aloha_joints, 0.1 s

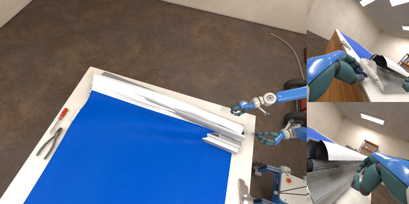R joints 69 30 -77 46 -22 4 120, 825 -48 68, 39 44 -81, 79 28 54, 2, tips 18 34 106, 18 60 108, 7 43 74. L joints 90 -9 -133 62 54 -101 -132, 628 -3 25, 98 6 -20, 5 -100 -8, 7, tips 15 -36 125, 24 -59 125, 7 -57 125. Torso joints 662. Base. Camera 1073 708 1161, 19 -49 -85, -91 -41 4
[1.567, -0.154, -2.315, 1.091, 0.951, -1.759, -2.307, 0.08, 0.015, -0.036, 0.125, 0.024, -0.059, 0.125, 0.007, -0.057, 0.125, 1.204, 0.530, -1.345, 0.809, -0.376, 0.074, 2.092, 0.02, 0.018, 0.034, 0.106, 0.018, 0.060, 0.108, 0.007, 0.043, 0.074, 0.662, 0.000, 0.000, 0.000]

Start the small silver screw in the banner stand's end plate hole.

[1.407, -0.218, -2.408, 0.913, 0.709, -1.927, -2.701, 0.00, 0.017, -0.045, 0.121, 0.023, -0.053, 0.123, 0.006, -0.056, 0.125, 1.203, 0.527, -1.343, 0.804, -0.377, 0.076, 2.091, 0.03, 0.018, 0.034, 0.106, 0.018, 0.060, 0.108, 0.007, 0.043, 0.074, 0.662, 0.000, 0.000, 0.000]
